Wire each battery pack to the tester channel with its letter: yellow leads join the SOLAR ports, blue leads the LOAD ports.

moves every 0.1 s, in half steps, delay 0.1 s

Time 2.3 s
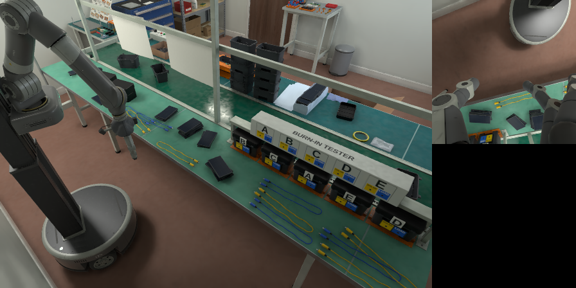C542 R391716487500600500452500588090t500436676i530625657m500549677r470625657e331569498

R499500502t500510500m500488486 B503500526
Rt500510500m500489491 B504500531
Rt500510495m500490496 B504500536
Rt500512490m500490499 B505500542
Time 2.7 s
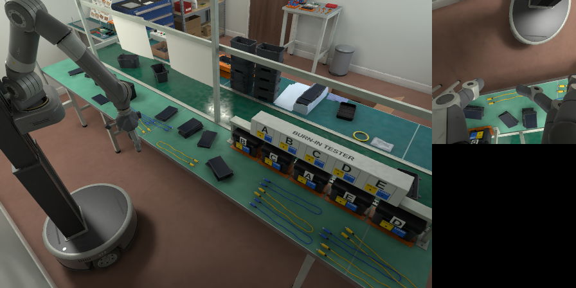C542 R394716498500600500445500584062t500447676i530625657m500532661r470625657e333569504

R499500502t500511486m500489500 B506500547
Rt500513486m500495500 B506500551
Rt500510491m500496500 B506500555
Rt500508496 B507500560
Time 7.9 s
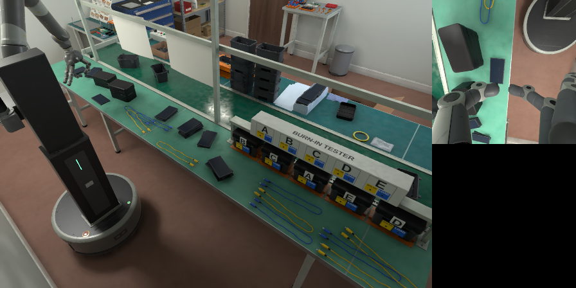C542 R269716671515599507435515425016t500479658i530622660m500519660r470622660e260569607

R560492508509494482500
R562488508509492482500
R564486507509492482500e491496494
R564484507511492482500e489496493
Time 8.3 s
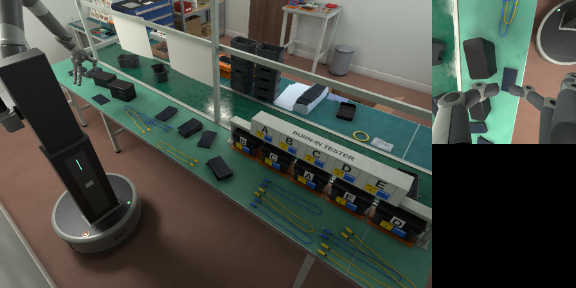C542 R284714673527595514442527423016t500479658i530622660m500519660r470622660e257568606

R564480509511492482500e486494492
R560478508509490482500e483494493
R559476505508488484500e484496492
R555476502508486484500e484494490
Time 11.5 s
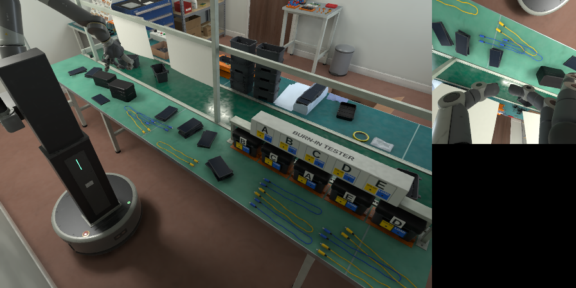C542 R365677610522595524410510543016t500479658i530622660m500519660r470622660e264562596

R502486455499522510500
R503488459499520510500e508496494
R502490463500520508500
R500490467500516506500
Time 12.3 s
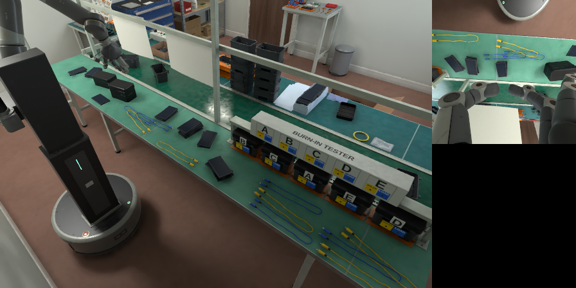C542 R365672594517597518425501566016t500479658i530622660m500519660r470622660e266561594

hold
hold
R500500500
hold
hold
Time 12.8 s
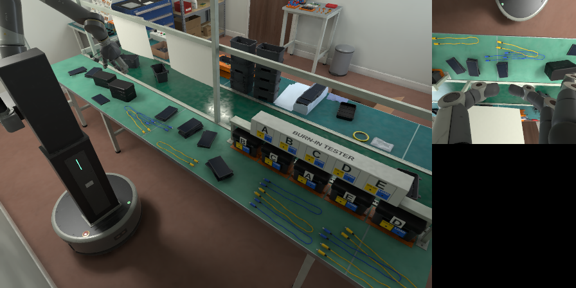C542 R365672593517597518426500567016t500479658i530622660m500519660r470622660e266562595

hold
R500506500e502506499
R500516500e502516499
R500528500e502530499
R500538500e502538499
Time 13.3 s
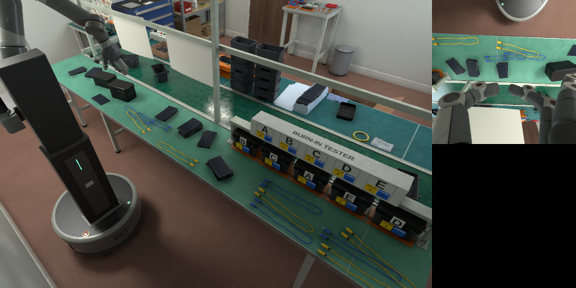C542 R365675593517597518426500567016t500479658i530622660m500519660r470622660e266563594

R500546500e506542502
R500548500e505542503
R500544500e504540501
R500540500e502538499
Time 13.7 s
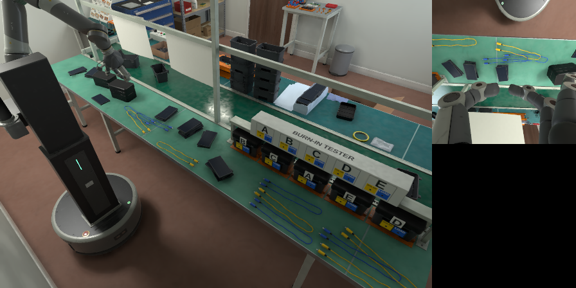C542 R366685593517597518426500567016t500479658i530622660m500519660r470622660e267572595

R498534499e501538498
R498536499e500540500
R500536500e500540500
R500538500e502540501
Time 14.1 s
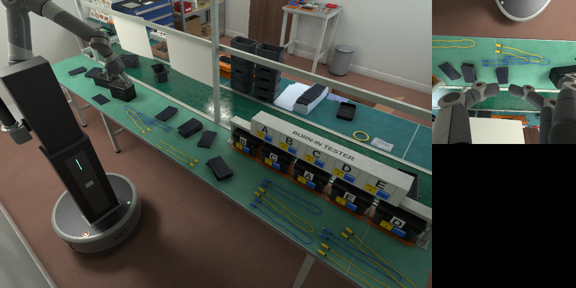C542 R365694593517597518426500567016t500479658i530622660m500519660r470622660e267580595

R500538500e502538499
R500538500e502538499
R500536500e500538500
R500536500e500538500
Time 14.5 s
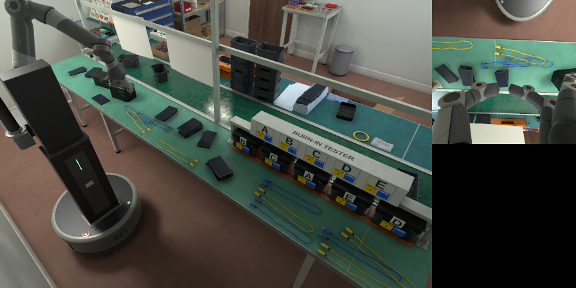C542 R365702593517597518426500567016t500479658i530622660m500519660r470622660e267589595

R500536500e502538501
R500536500e502538501
R500536500e501538498
R500536500e501540498
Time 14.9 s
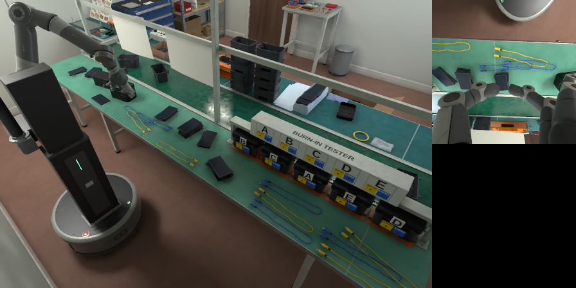C542 R366710593517597518426500567016t500479658i530622660m500519660r470622660e267597595

R500538500e500540500
R500534500e499538498
R500524500e497534497
R498512499e497520497
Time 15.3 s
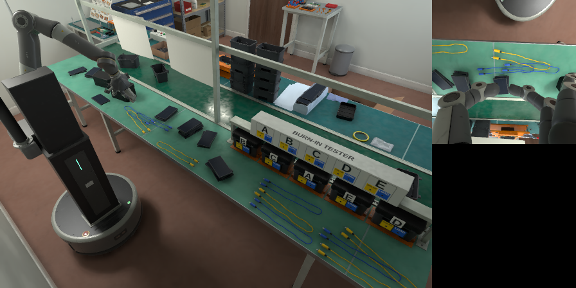C542 R366718593517597518426500567016t500479658i530622660m500519660r470622660e267606595

hold
hold
hold
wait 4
R506516510499510502500
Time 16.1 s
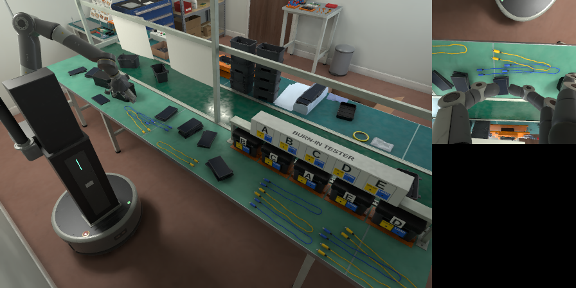C542 R365719593517597518426500567016t500479658i530622660m500519660r470622660e266608594

R513534522501524502500
R521554539502540501500
R524570550502552501500
R526580557502558501500
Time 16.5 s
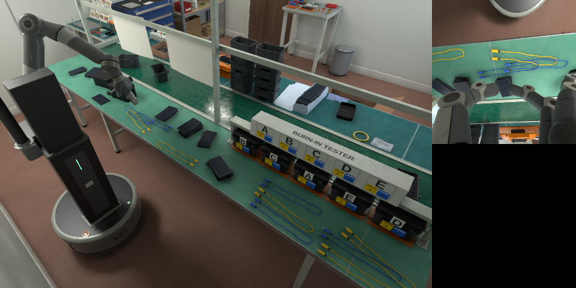C542 R368726598518597515439499579016t500479658i530622660m500519660r470622660e269613602

R530586560502560501500
R530586560502562499500
R528584559502560499500
R522570551502550499500
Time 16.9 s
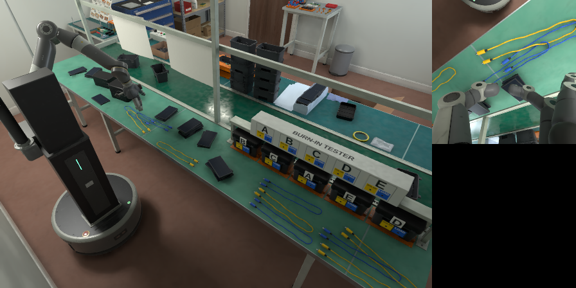C542 R375745610523597507481498598016t500479658i530622660m500519660r470622660e274629621

R519554538502540499500
R512532524502524499500
R505516512502512499500
R501506504
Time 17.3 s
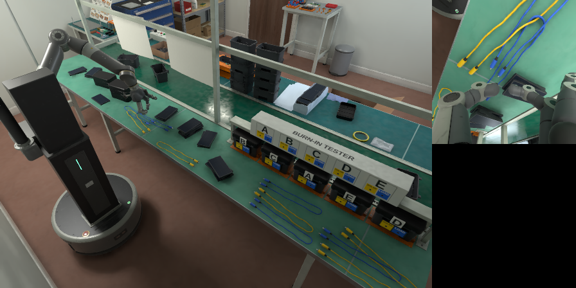C542 R379757619524597500512497599016t500479658i530622660m500519660r470622660e276642631

R500502500500500500500
hold
hold
hold
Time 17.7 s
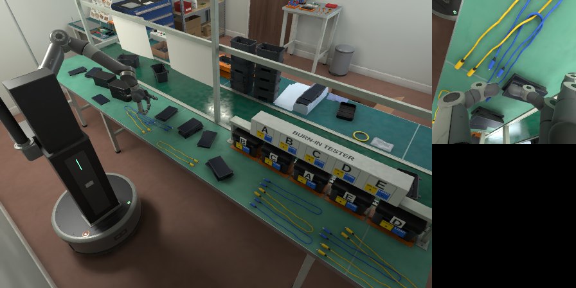C542 R379758620524597500514496599016t500479658i530622660m500519660r470622660e277643631

R492518508500498500500
R483540518500496500500
R477560525500494500500
R476570527500494500500
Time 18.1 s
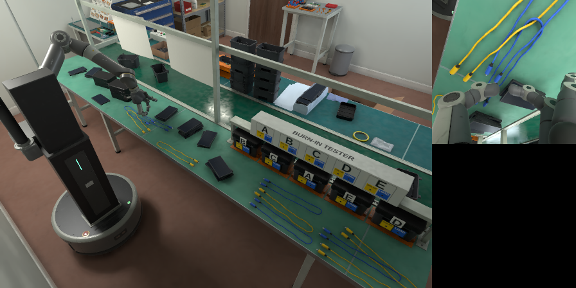C542 R377764622524597501512496599016t500479658i530622660m500519660r470622660e276645632

R484564514
R495548505
R500530500
R500518500
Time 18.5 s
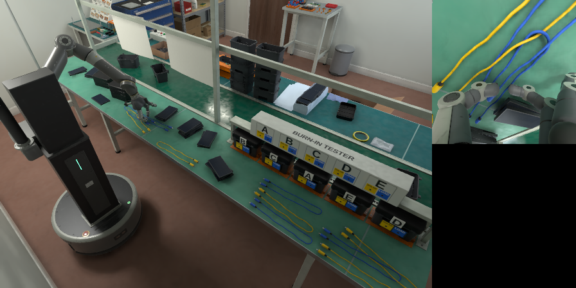C542 R374777625524597501510497599016t500479658i530622660m500519660r470622660e277652636

R500508500
hold
hold
R501500498
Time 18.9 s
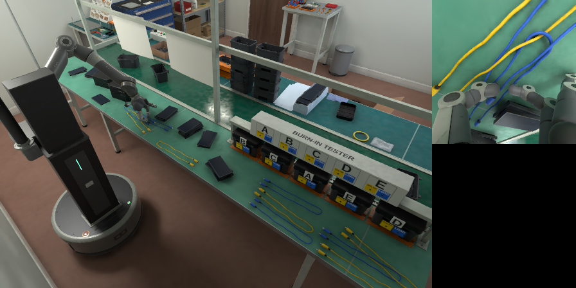C542 R374778625524597500510497599016t500480658i530622660m500519660r470622660e278653636

R502498499t500499500
R510498492
R518500486
R521500483
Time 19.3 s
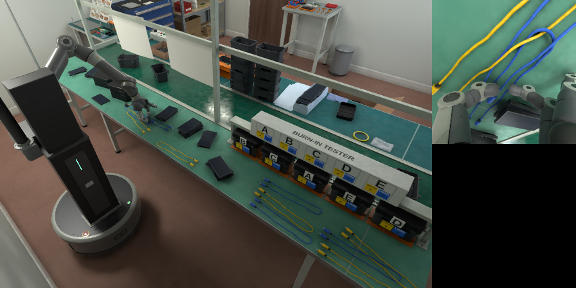C542 R375778624524597501510497599016t500479658i530622660m500519660r470622660e279653636

R521500483
R518500486
R513500491t500499501
R505504495
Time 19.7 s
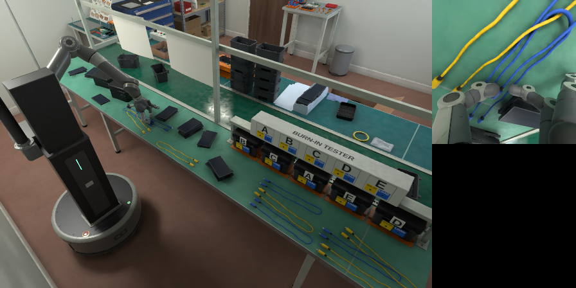C542 R379778621524597501510497599016t500479658i530622660m500519660r470622660e283653635

R501506498
hold
hold
hold
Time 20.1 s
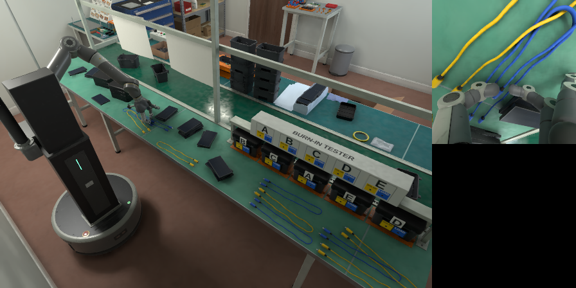C542 R380778620524597501510497599016t500479658i530622660m500519660r470622660e284654635

hold
hold
Rt500505500i500503497m500495500r500503497
hold
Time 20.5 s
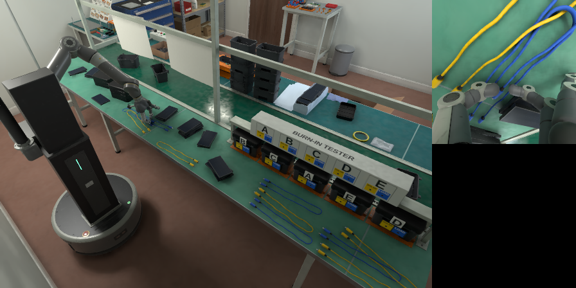C542 R380778620524597500510497599016t500479658i530622660m500518660r470622660e284654635

Rt500505500m500495500
Rt500504501m500495500
Rm500495500
Rt500498500m500495500
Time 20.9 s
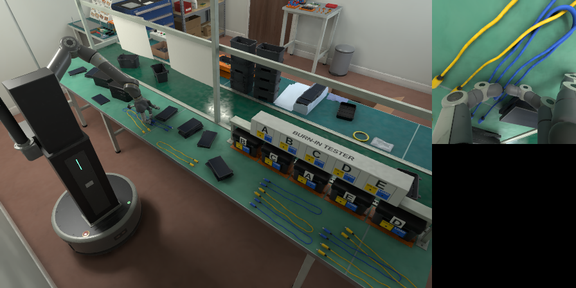C542 R380778620524597501510497599004t500485658i530621660m500512660r470621660e284654635

Rm500494500
Rm500494500
R500500500m500494499
R500490500t500502500m500498498
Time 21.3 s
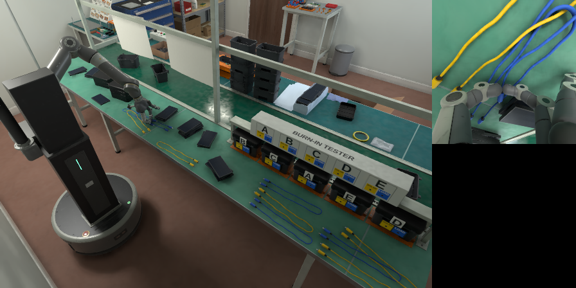C542 R380778621524597501510497599000t500484657i530621660m500506661r470621660e284654635

R500482500t500506498i500501499m500494495r500501499
R500474500t500509496i500497503m500490493r500497503
R500466500i500493505m500490494r500493505
R500452500i500492506r500492506
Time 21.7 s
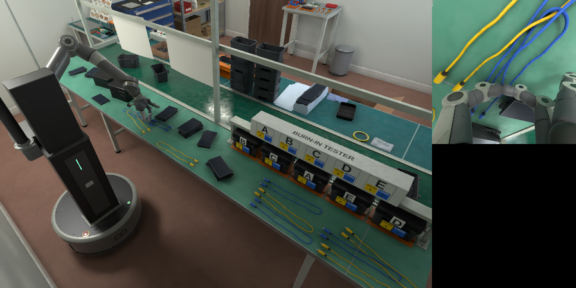C542 R380774621524597501510496599000t500486657i530618663m500504659r470618663e283652634

R500446500t500506497i500492506r500492506
R500460500i500492505r500492505
R500478500i500494504r500494504
R500492500m500492495
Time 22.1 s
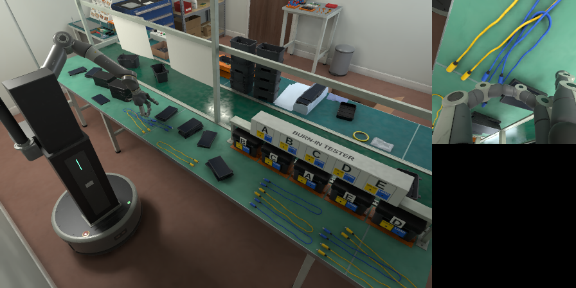C542 R380764621524597501510496599000t500486657i530607670m500504659r470607670e280646632

Rt500502499i500492505m500498498r500492505
Rt500499500i500497502m500501500r500497502
R500500500i500503498r500503498
Ri500508495r500508495
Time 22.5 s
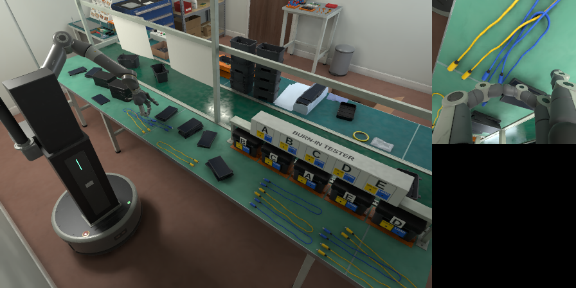C542 R380764620524597501510496599000t500486657i530603674m500506659r470603674e279646632

Ri500508495r500508495
R499504496500498500500i500505496r500505496
R497514481502492499500t500498500i500506495m500504500r500506495
R495526465506486500500t500495501i500510492m500510501r500510492
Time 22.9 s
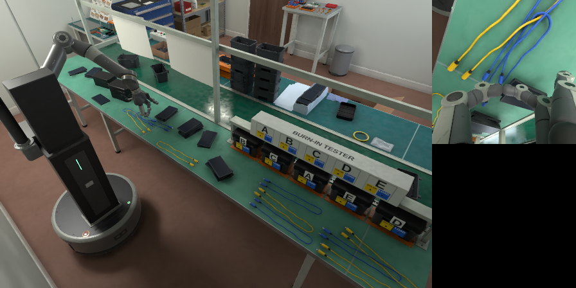C542 R380764620524597502508496600000t500485657i530610669m500506659r470610669e279646632

R495542455508484500500t500494501m500512501
R494552459508484500500
R496548476
R500536494t500499500i500505496m500501500r500505496
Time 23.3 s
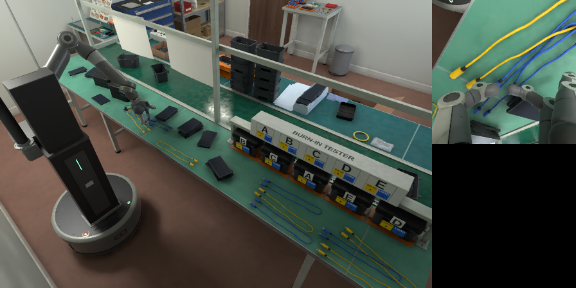C542 R379774611524597510497491600015t500480658i530618663m500518660r470618663e288644628

R500524500i500505496r500505496
R500514500i500505496r500505496
R498508499i500503497r500503497
hold
